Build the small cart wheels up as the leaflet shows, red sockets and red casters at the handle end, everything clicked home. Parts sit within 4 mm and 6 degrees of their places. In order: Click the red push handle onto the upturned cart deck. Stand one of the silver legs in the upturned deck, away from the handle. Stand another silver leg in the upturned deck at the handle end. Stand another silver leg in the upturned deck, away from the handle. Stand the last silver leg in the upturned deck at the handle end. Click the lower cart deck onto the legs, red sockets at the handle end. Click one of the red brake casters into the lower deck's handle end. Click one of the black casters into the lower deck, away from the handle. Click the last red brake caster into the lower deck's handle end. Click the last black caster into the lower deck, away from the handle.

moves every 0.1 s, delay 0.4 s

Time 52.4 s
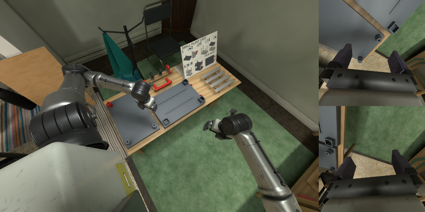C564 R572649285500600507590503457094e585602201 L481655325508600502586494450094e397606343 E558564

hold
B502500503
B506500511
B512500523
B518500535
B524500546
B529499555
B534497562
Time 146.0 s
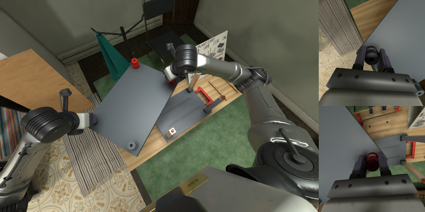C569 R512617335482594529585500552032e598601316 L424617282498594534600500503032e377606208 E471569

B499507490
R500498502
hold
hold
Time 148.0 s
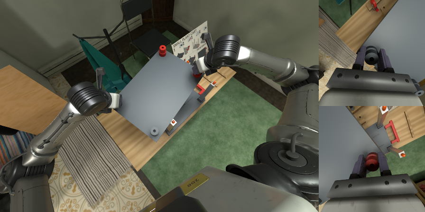C569 R550610343487592537592498538032e635578299 L454613305504592539599501487032e397603241 E471569

R541518506498507500500 L535514526498506500500
R529528502497506500500 L524524521498506500500
R518534498497505499500 L514530514498505500500
R507531498498503499500 L505529507498503500500
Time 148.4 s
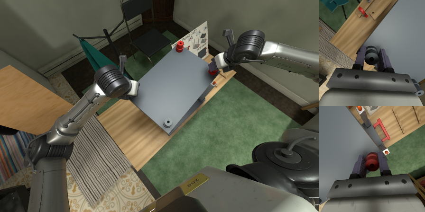C569 R571611346490592537595499530032e645560286 L472613317507593537598501479032e411601255 E471569

R502524499 L501522502
R500516500 L500515500
R500511500 L500511500
R501506501 L500506500
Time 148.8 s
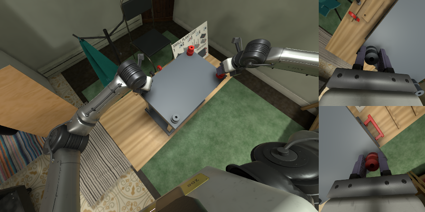C569 R582624347492594534597500523032e646556283 L481624325509594533596501471032e418605258 E471569

L500502501
R500500501500501499500 L500499501
R500499500
hold
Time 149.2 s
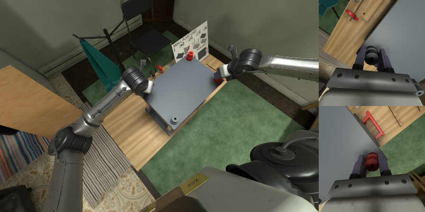C569 R582631347492594534597500522032e646559285 L481631325509594533596501471032e419607256 E471569

hold
hold
hold
R501499501
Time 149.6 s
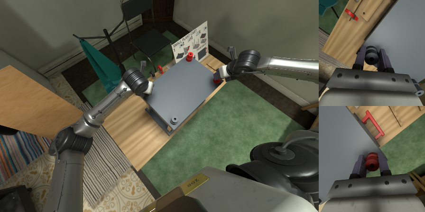C569 R582631347492594534598500522032e646559285 L481631326509594533596501471032e419607256 E471569

R501499502 L501498501
hold
R500498501 L500498501
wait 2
R501500501 L500500500
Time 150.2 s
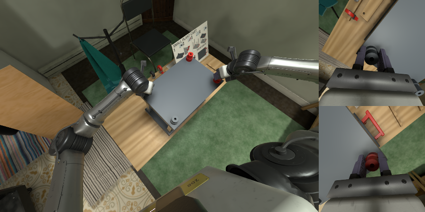C569 R582631347492594534598500522032e646559285 L481631326509594533596501471032e419607256 E471569

R501503501 L501503500
R501506500 L501505500
R501506500 L500505500
R500506500 L500505501
R500506501 L500505501
R501506501 L500505500
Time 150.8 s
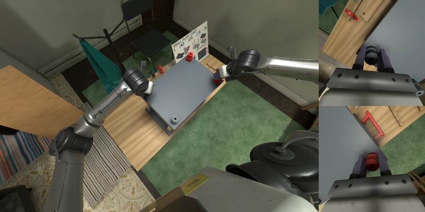C569 R582632347492594534597500522032e646560285 L481633326509594533596501471032e419608256 E471569

R501505500 L501505500
R501505500 L501506500
R500506501 L500506500
R500506501 L500505500
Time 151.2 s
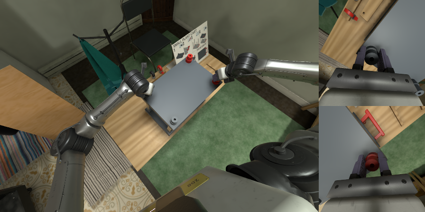C569 R582636347492594534598500522032e645561286 L481635326509594533596501471032e419609256 E471569

R501506500 L500505501
R501508500 L500507500
R500511500 L500510500
R501513500 L500512500
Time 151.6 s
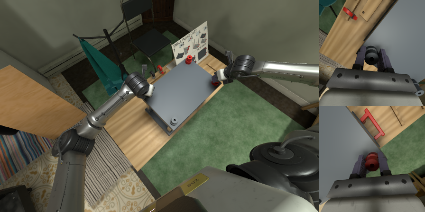C569 R582638347492594533597500522032e645562286 L481638326510594532596500471032e419610255 E471569

R501514500 L500515500
L500516500
hold
hold
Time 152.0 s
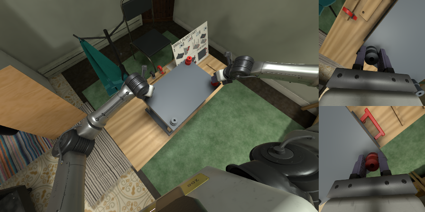C569 R582639347492594534598500522032e645563286 L481639326510594533596500471032e419611254 E471569

R501508500 L500511500
R501504500499500500526 L501508500499500501526
R501503500 L501506500
R501502500 L501505500
hold
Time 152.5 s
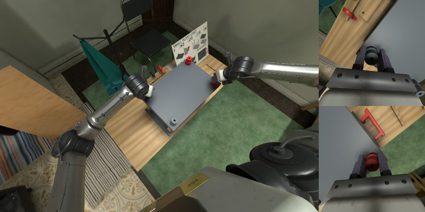C569 R582639347492594534598500522032e645562286 L481639326510594533596500471032e419611254 E471569

hold
hold
R500498500 L499499500
R501493497 L499493498
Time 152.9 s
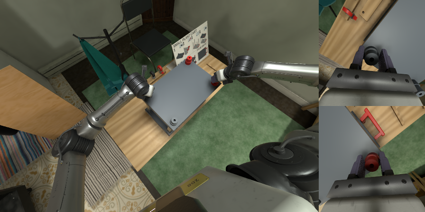C569 R582639347493594533598500522047e645562286 L481640326510594532596500471048e419611255 E471569

R501486495 L498486495
R501482494 L498482494
R501482494 L498483493
R501487495 L498487495
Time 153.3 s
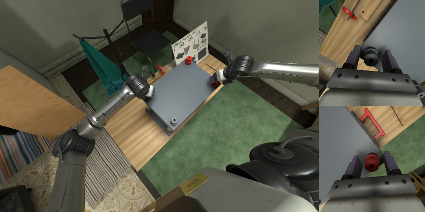C569 R582638347492594533598500522058e645561286 L481639326509594532596501471058e419610255 E471569

R501491496 L499491497
L500495498
hold
hold
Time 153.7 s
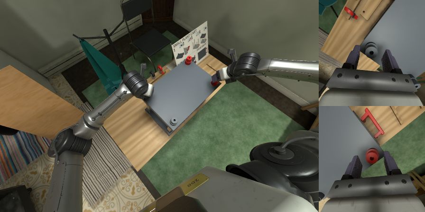C569 R583631345492594533598500522058e646556283 L480632323509594532596501471058e417608255 E471569

hold
hold
hold
L500501500
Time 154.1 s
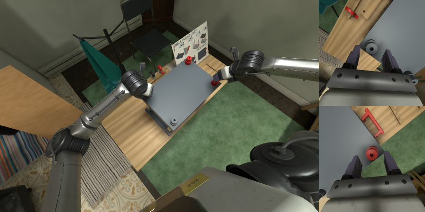C569 R583630344492594533598500522058e646555283 L480630322509594532596501471058e416607255 E471569

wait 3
B500498497
B501493487
R501500500 B504486473
B506479459
B508473446
B511469437
